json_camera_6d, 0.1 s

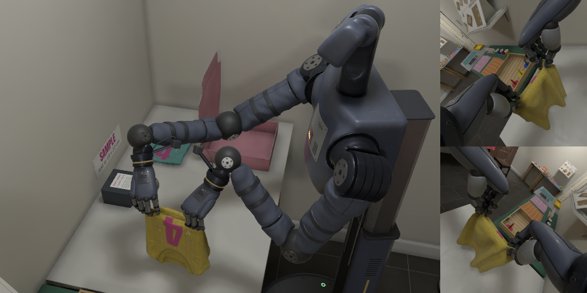R -192 185 1365, 9 77 63, 6 63 -77, 0, tips 16 38 124, 22 53 126, 3 54 126, -13 48 122, -28 49 109. L -77 215 1329, -6 73 68, 73 -44 53, 0, tips 16 -40 124, 22 -54 127, 2 -50 125, -13 -47 122, -28 -49 109. Base. Camera 1264, 0 -77 -63
{"right": {"position": [-0.192, 0.185, 1.365], "rotation": [0.994, -0.107, -0.013, 0.058, 0.630, -0.775], "gripper": 0.000, "thumb": [0.016, 0.038, 0.124], "index": [0.022, 0.053, 0.126], "middle": [0.003, 0.054, 0.126], "ring": [-0.013, 0.048, 0.122], "little": [-0.028, 0.049, 0.109]}, "left": {"position": [-0.077, 0.215, 1.329], "rotation": [-0.685, -0.527, 0.503, 0.726, -0.437, 0.531], "gripper": 0.000, "thumb": [0.016, -0.040, 0.124], "index": [0.022, -0.054, 0.127], "middle": [0.002, -0.050, 0.125], "ring": [-0.013, -0.047, 0.122], "little": [-0.028, -0.049, 0.109]}, "base": [0.000, 0.000, 0.000]}

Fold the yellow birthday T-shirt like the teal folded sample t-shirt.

{"right": {"position": [-0.192, 0.181, 1.365], "rotation": [0.996, -0.087, -0.024, 0.036, 0.624, -0.781], "gripper": 0.000, "thumb": [0.021, 0.078, 0.100], "index": [0.018, 0.027, 0.113], "middle": [0.005, 0.042, 0.119], "ring": [-0.013, 0.047, 0.122], "little": [-0.028, 0.049, 0.109]}, "left": {"position": [-0.077, 0.213, 1.328], "rotation": [-0.672, -0.535, 0.513, 0.738, -0.424, 0.525], "gripper": 0.000, "thumb": [0.021, -0.079, 0.101], "index": [0.018, -0.026, 0.113], "middle": [0.005, -0.040, 0.119], "ring": [-0.013, -0.047, 0.122], "little": [-0.028, -0.049, 0.109]}, "base": [0.000, 0.000, 0.000]}
